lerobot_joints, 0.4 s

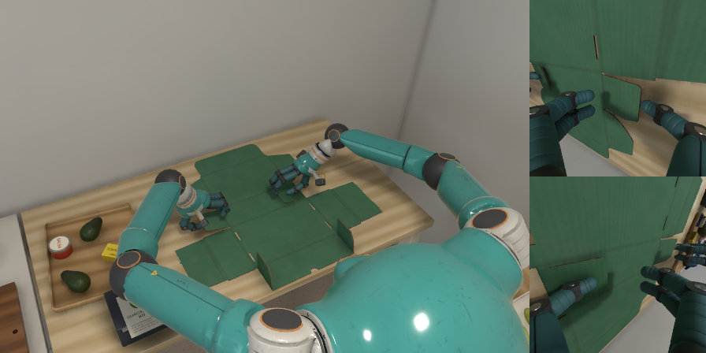R joints 72 46 -53 66 106 -60 -73, 616 -111 39, 13 65 -74, -11 76 64, 57, tips 0 -37 135, 12 38 139, -12 38 139. L joints 81 48 -66 69 100 -61 -61, 613 118 34, 13 -46 -88, 8 89 -46, 60, tips 0 39 138, 12 -38 138, -12 -38 138. Torso joints 458. Base. Camera -254 446 1028, 64 -37 -67, -48 -88 3
{"right_j1.pos": 72.0, "right_j2.pos": 46.3, "right_j3.pos": -53.3, "right_j4.pos": 65.7, "right_j5.pos": 106.0, "right_j6.pos": -60.5, "right_j7.pos": -73.5, "right_grip.pos": 46, "right_thumb_x.pos": 0.0, "right_thumb_y.pos": -36.6, "right_thumb_z.pos": 135.3, "right_index_x.pos": 11.5, "right_index_y.pos": 38.0, "right_index_z.pos": 138.9, "right_middle_x.pos": -11.5, "right_middle_y.pos": 38.0, "right_middle_z.pos": 138.9, "left_j1.pos": 80.5, "left_j2.pos": 47.8, "left_j3.pos": -65.8, "left_j4.pos": 69.3, "left_j5.pos": 99.5, "left_j6.pos": -60.6, "left_j7.pos": -61.0, "left_grip.pos": 48, "left_thumb_x.pos": 0.0, "left_thumb_y.pos": 39.5, "left_thumb_z.pos": 137.5, "left_index_x.pos": 11.5, "left_index_y.pos": -38.1, "left_index_z.pos": 138.1, "left_middle_x.pos": -11.5, "left_middle_y.pos": -38.1, "left_middle_z.pos": 138.1, "t1.pos": 458.0, "forward.pos": 0.0, "left.pos": 0.0, "turn_left.pos": 0.0}

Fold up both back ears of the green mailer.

{"right_j1.pos": 71.6, "right_j2.pos": 45.9, "right_j3.pos": -53.1, "right_j4.pos": 64.8, "right_j5.pos": 106.3, "right_j6.pos": -60.4, "right_j7.pos": -74.6, "right_grip.pos": 53, "right_thumb_x.pos": 0.0, "right_thumb_y.pos": -45.1, "right_thumb_z.pos": 137.5, "right_index_x.pos": 11.5, "right_index_y.pos": 38.3, "right_index_z.pos": 138.9, "right_middle_x.pos": -11.5, "right_middle_y.pos": 38.3, "right_middle_z.pos": 138.9, "left_j1.pos": 80.7, "left_j2.pos": 46.9, "left_j3.pos": -62.5, "left_j4.pos": 70.4, "left_j5.pos": 101.6, "left_j6.pos": -59.9, "left_j7.pos": -60.4, "left_grip.pos": 48, "left_thumb_x.pos": 0.0, "left_thumb_y.pos": 39.3, "left_thumb_z.pos": 137.5, "left_index_x.pos": 11.5, "left_index_y.pos": -38.4, "left_index_z.pos": 138.2, "left_middle_x.pos": -11.5, "left_middle_y.pos": -38.4, "left_middle_z.pos": 138.2, "t1.pos": 457.6, "forward.pos": 0.0, "left.pos": 0.0, "turn_left.pos": 0.0}
